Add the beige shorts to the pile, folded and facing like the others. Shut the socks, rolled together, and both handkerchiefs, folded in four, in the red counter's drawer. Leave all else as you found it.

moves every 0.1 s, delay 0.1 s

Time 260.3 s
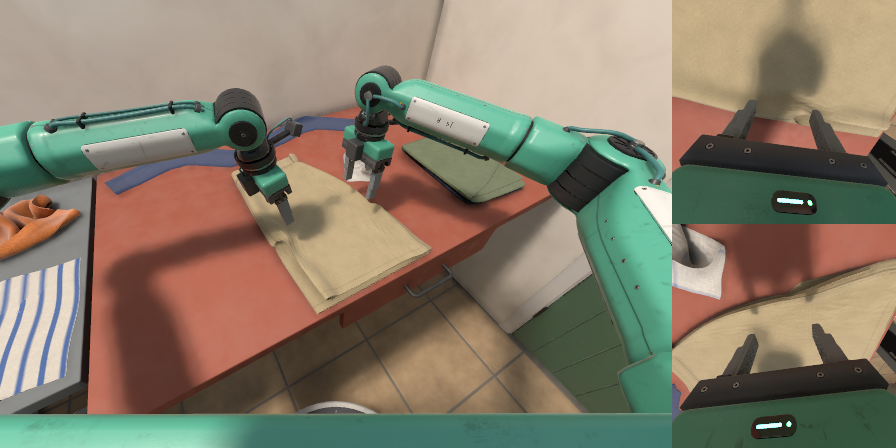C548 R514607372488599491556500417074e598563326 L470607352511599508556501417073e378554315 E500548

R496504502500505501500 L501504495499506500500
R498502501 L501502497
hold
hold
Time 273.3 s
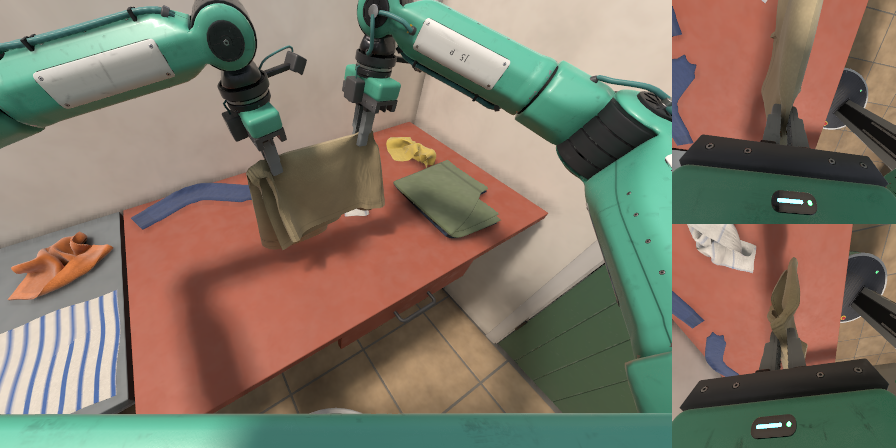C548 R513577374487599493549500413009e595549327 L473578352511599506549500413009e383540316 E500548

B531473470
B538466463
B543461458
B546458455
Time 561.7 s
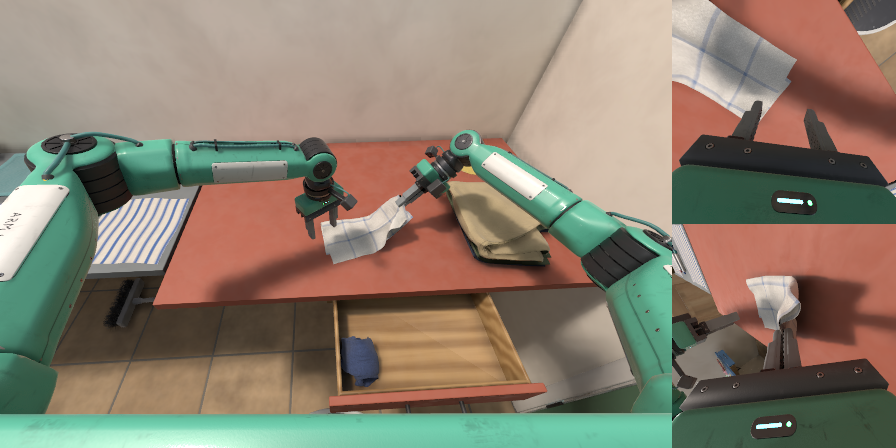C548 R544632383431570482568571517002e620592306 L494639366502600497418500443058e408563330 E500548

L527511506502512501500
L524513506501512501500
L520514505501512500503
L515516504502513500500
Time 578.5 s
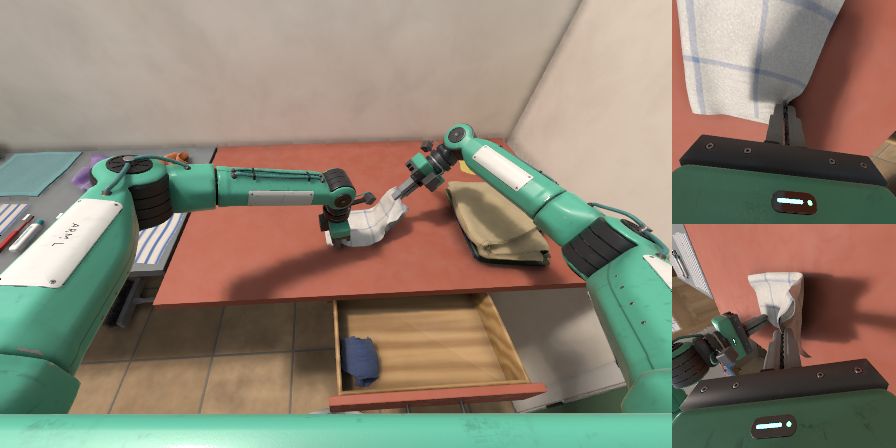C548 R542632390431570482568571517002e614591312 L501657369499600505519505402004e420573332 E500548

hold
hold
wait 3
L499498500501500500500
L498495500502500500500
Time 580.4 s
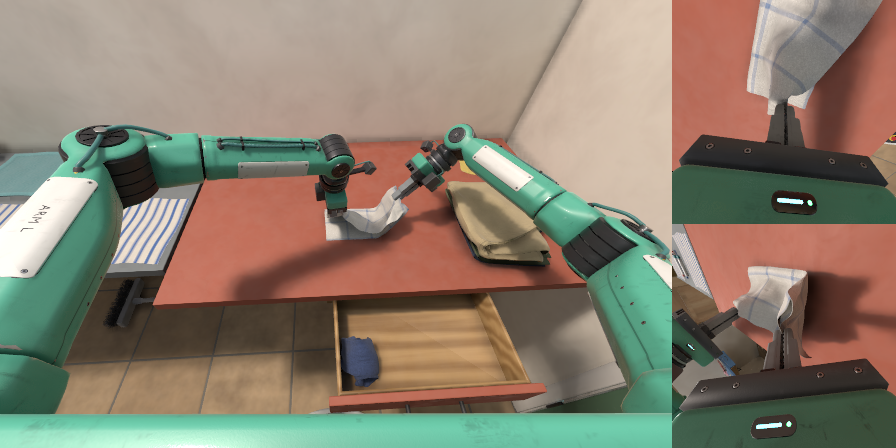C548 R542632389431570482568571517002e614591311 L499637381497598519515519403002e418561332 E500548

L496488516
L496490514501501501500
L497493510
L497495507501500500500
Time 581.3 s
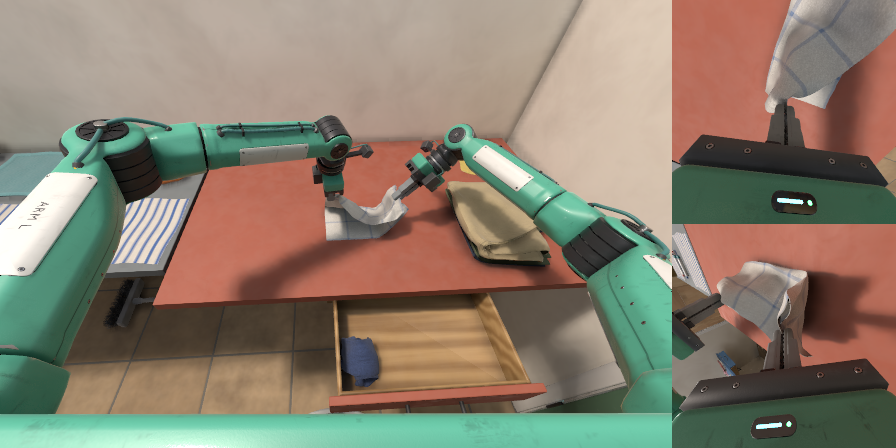C548 R542632389431570482568571517002e614591311 L497632390497598521514521403002e420559332 E500548

R502502499500501500500 L499502498502501500500
R503503499 L498504498503501500500
R504504500500501500500 L498505497504502500500
R505506500500502499500 L498507497506502501500
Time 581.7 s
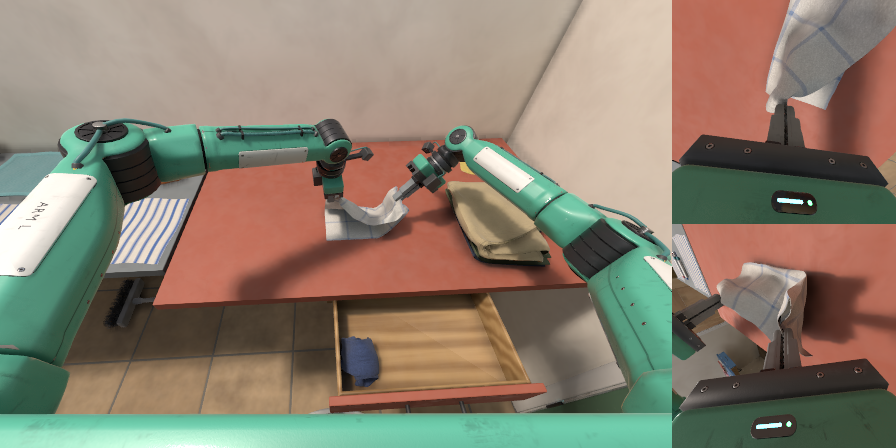C548 R543633390431570483568571517002e614592311 L497633390497597523513523404002e419560332 E500548

R506508499500503499500 L498509496507502501500
R507509499 L499510495507503501500e497500499
R506509500501502500500 L499509495507503500500
R505508500501502500500 L499508495507503501500
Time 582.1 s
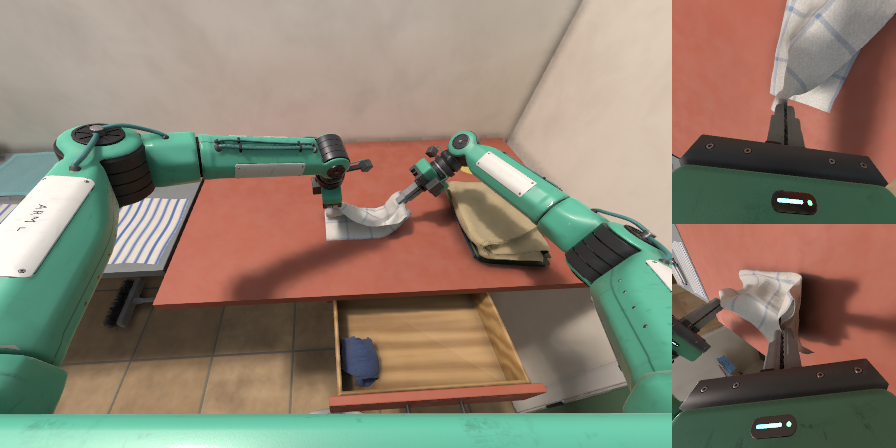C548 R546637390431571485569571514002e615593309 L496638389497595532509532406002e417560332 E500548

R505509500500502500500 L499509494507502501500
R505509500500503500500 L499509495507502500500
R505509500500504499500 L499509494508501500500
R505509500500504499500 L500508493508500501500
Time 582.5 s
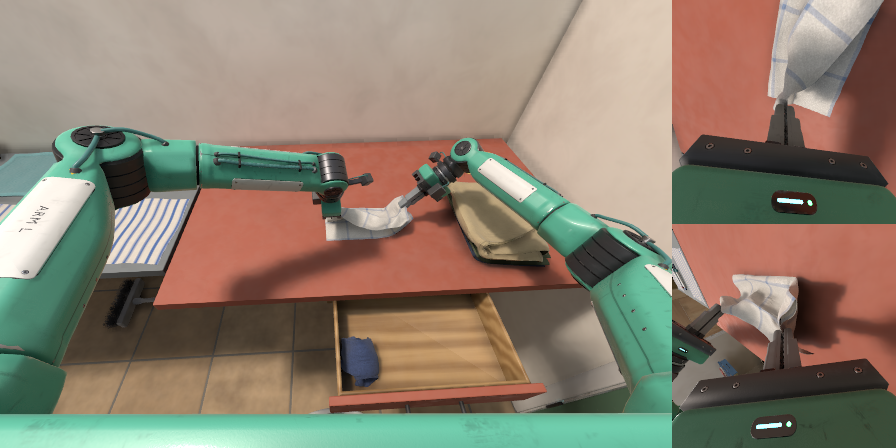C548 R549641390430571488570571512002e616595308 L496642387498591542505542409002e416561332 E500548

R505509501500505499500 L501508492507500501500
R505510501500505498500 L500508492507500500500
R505510500501505498500 L500509492508500500500
R503510499501504498500e502501499 L499509493508500501500
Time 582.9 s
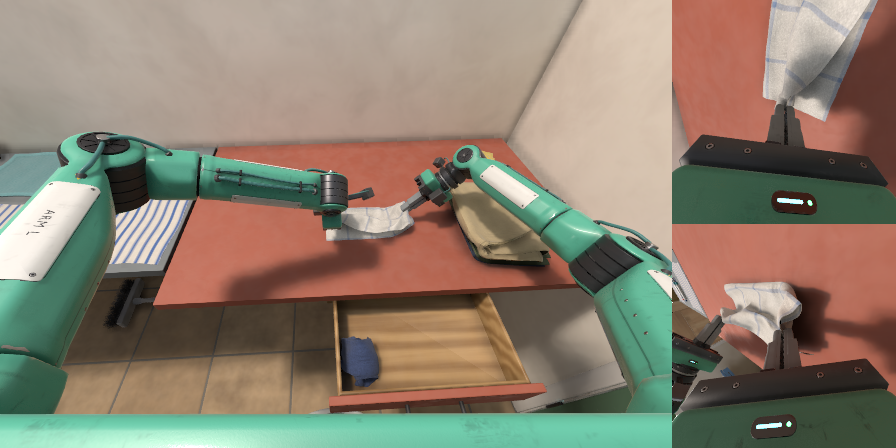C548 R551645391431572492572569507002e617597306 L497646384497586552505552415002e415564331 E500548

R503509500500504499500 L500509494507500501500
R503508500500502499500 L500510495506500500500e503508500
R502507499 L500510497506500500500e503506500
R501505499500500499500 L499508498505500500500
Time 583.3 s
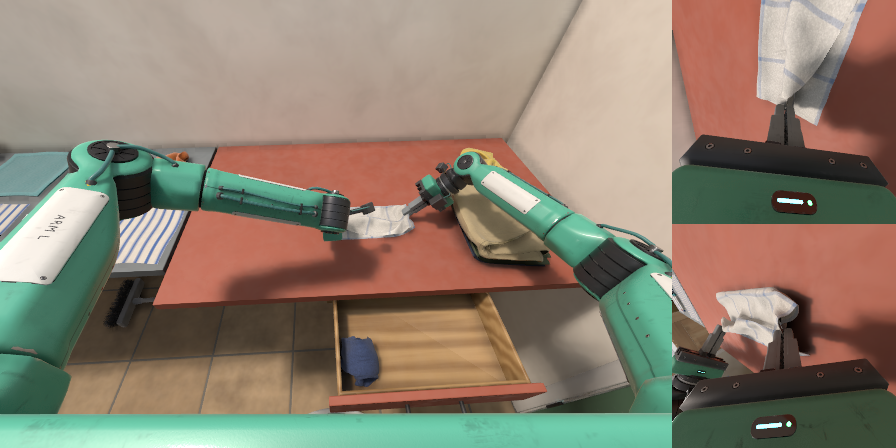C548 R553650392432573496573568504002e619597305 L497650382496580560504561421002e416567331 E500548

R500503499 L499505498503500500500
R500501499500500499500 L499502498
hold
hold
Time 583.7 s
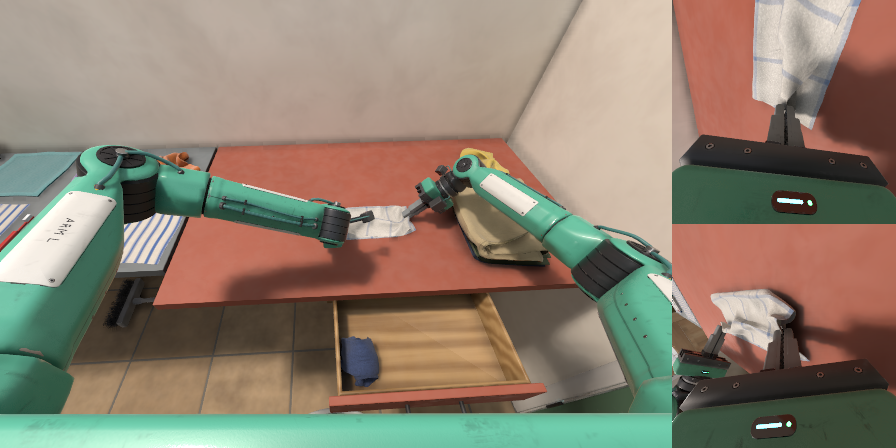C548 R554652392433574496574567504002e618598305 L497653381496577564504564424002e417569331 E500548

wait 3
R498499499
hold
hold
R499498498
hold
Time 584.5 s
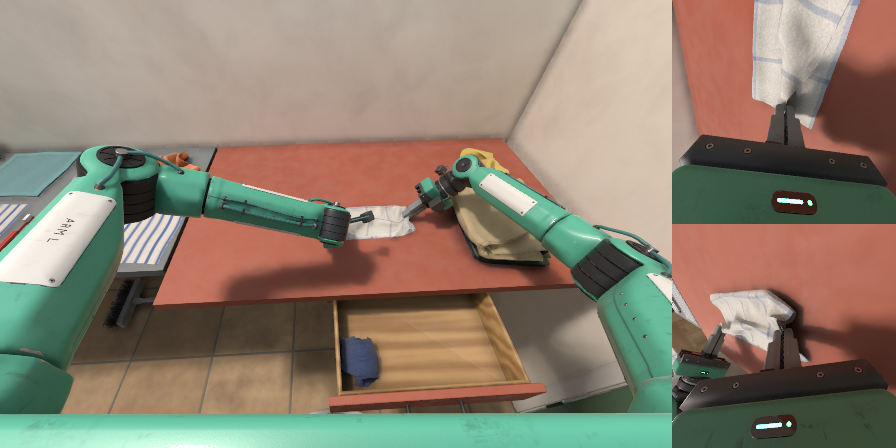C548 R553652392433574496574567504002e618598305 L497653381496577564504564423002e417569331 E500548

hold
L499499496
L499499493500500500510
R499499499 L499499494500500500508
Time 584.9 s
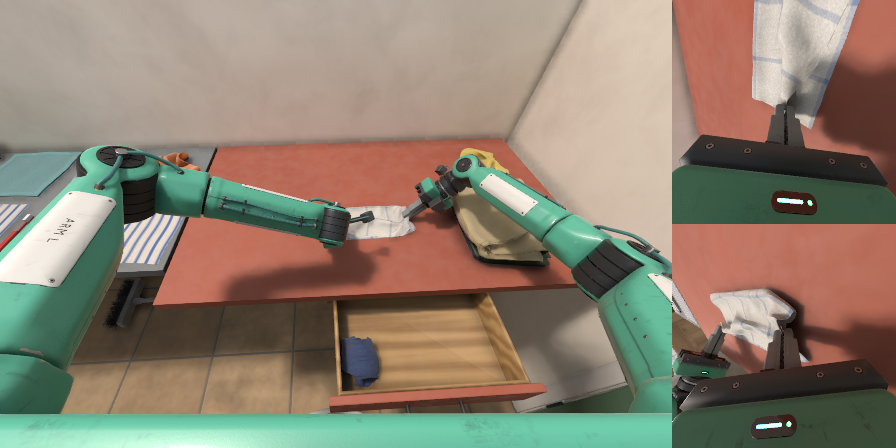C548 R553652392433574496574567504002e618598305 L497653381496577564504564423002e417569331 E500548

L499498497500500500505
hold
L499497499
L499493496
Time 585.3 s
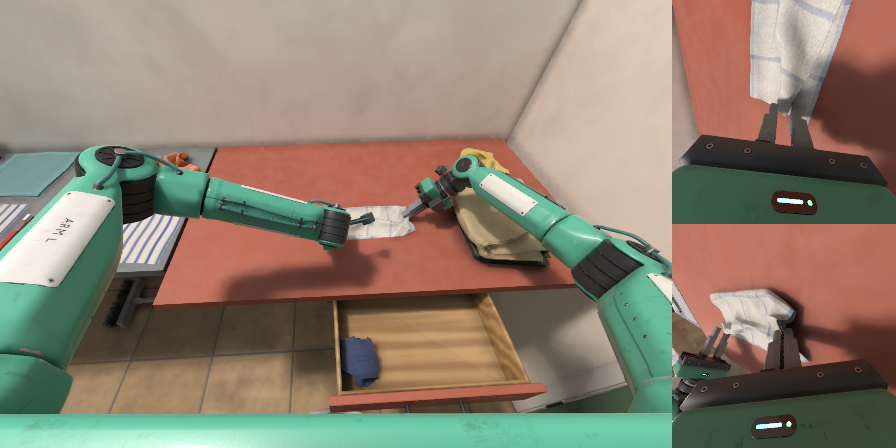C548 R553652392433574496574567504002e618598305 L497653380496577564504564423017e416569331 E500548

L499489492
L500486488
L500484486
L500481484
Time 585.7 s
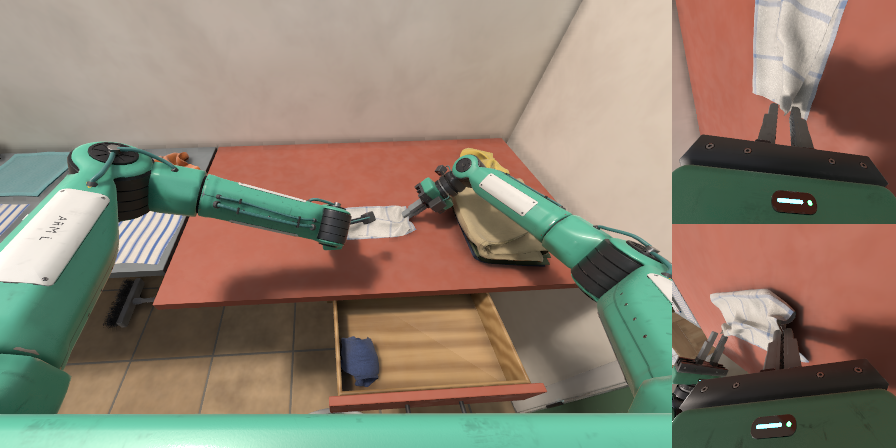C548 R553652392433574496574567504002e618598305 L497649377496577564504564423017e415567331 E500548

L499479482
L494484484498500500500e493487499
L486488487495500500505
L476489485491500499500
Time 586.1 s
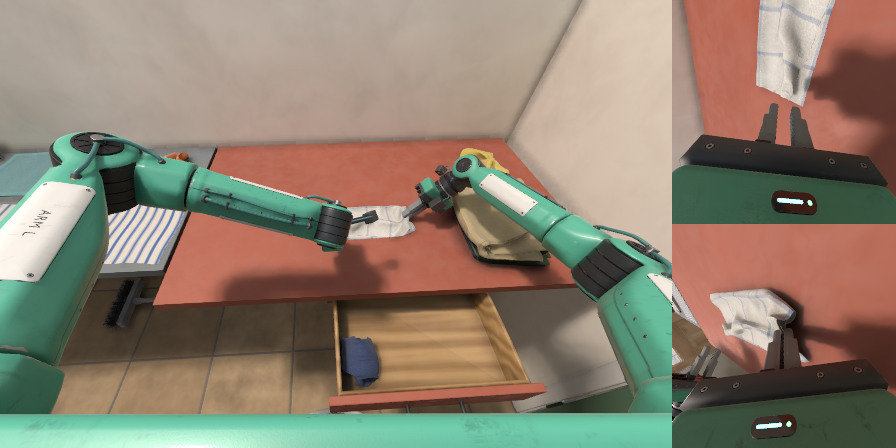C548 R553652392433574496574567504002e618598305 L496641370496577563504563423017e413562331 E500548

L469487482489500499503
L465486481488500499500
L464486481488500499504
L465487482488500499500e464486482
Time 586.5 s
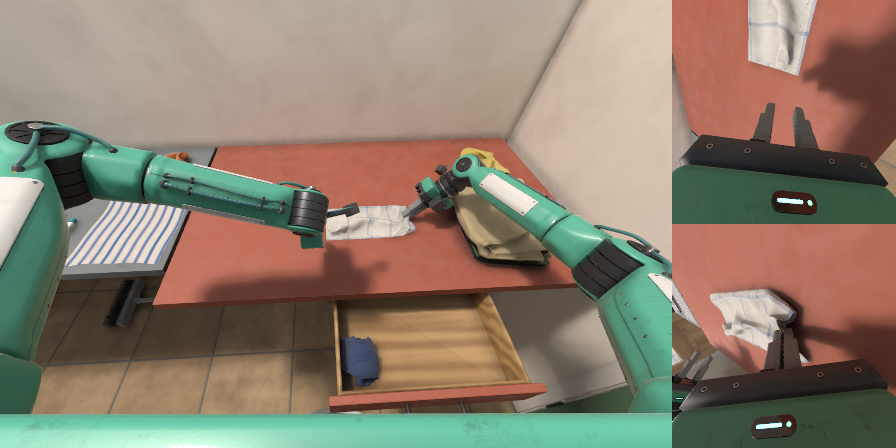C548 R553652392433574496574567504002e618598305 L486637364497585553504553415025e399556326 E500548

L464488484488500499503e467487481
L464489486488501498500e465490478
L465490487489501495504e462494474
L464491487489501493500
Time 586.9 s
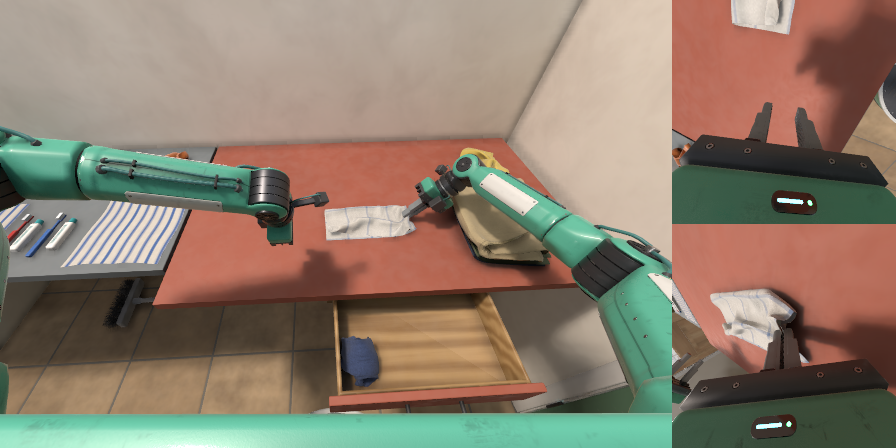C548 R553652392433574496574567504002e618598305 L469631357500594535505535406032e383551318 E500548

L464490487489502492504
L463490488489502491500
L464491489490502491504
L463492490489502492500
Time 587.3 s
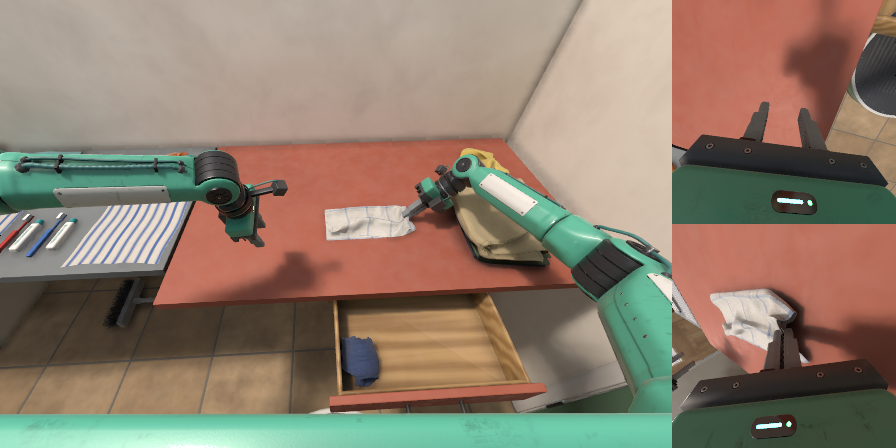C548 R554652392433574496574567504002e619598305 L454627352512597519506518402040e366551304 E500548

L464493491490502492500
L470494493492502493500e482502475
L478496494494502495500
L489497497496501498500
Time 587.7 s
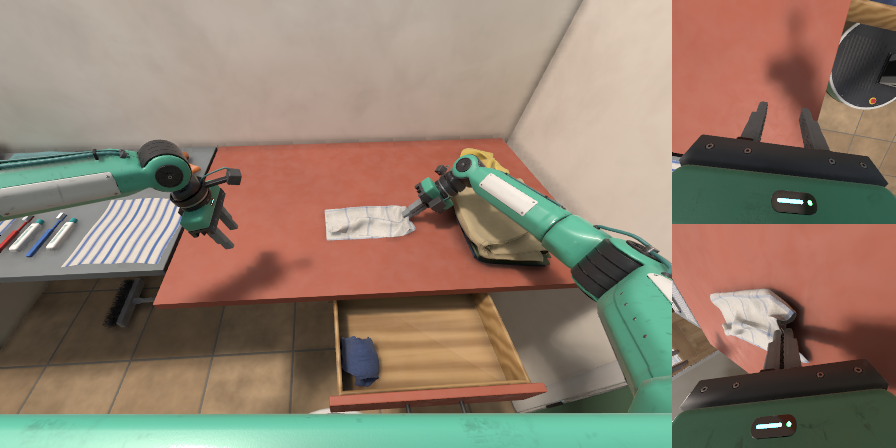C548 R554652392433574496574567504002e619598305 L439624349524597504504504400044e354553290 E500548

hold
hold
hold
hold
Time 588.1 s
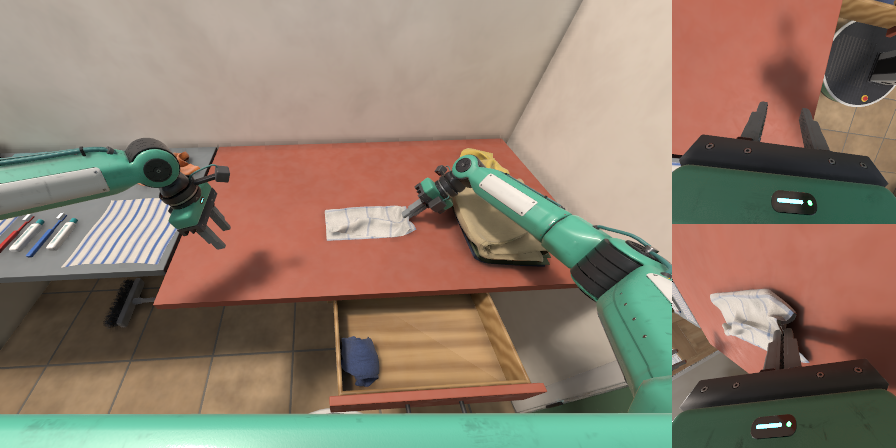C548 R554652392433574496574567504002e618598305 L436624348526597501503500400044e353553288 E500548

hold
hold
L501500499
hold
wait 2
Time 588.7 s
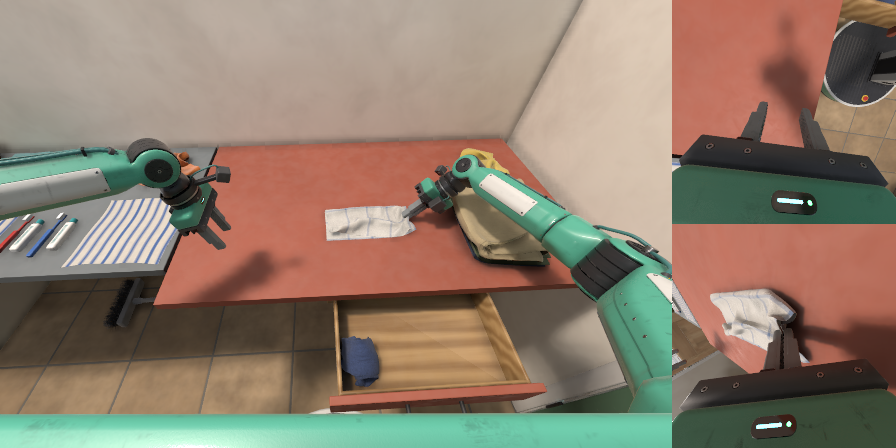C548 R554652392433574496574567504002e618598305 L436624348526597501503500400044e353553288 E500548

L504499501501502500503
L509499505501504501500
L513499508500506502500
L517500511500508502500
L522501514501511503500
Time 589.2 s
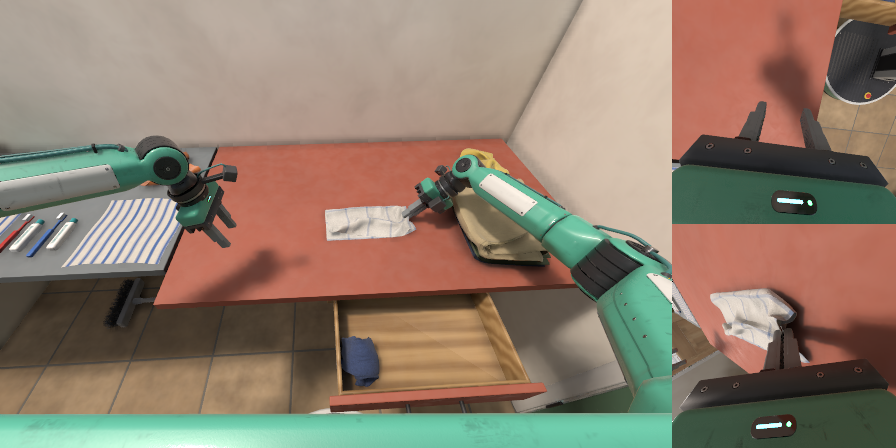C548 R554652392433574496574567504002e619598305 L439624350524597500498500400047e356553292 E500548

L525501516502512503504
L526502517502513503500e529497532
L526503517502513504500
L525503517502513504500
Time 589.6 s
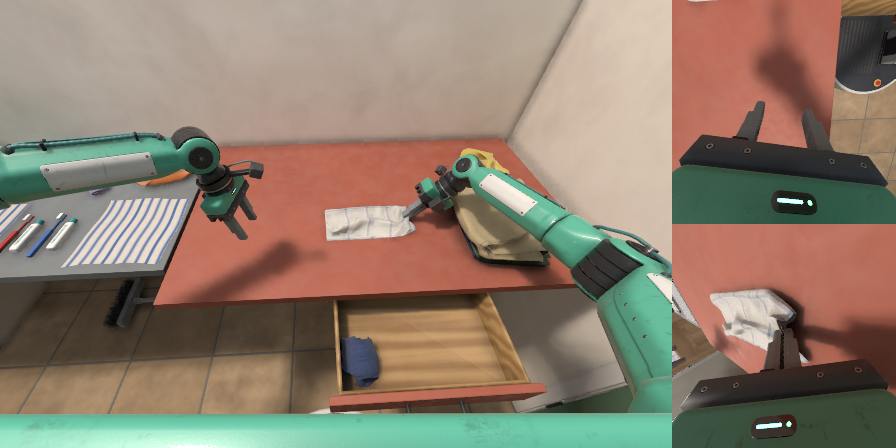C548 R554652392433574496574567504002e618598305 L449625357520598498480502402051e366552304 E500548

L525503516501513503504
L525504515501513503500
L524505515502513503500
L524505516502513503500e531501521
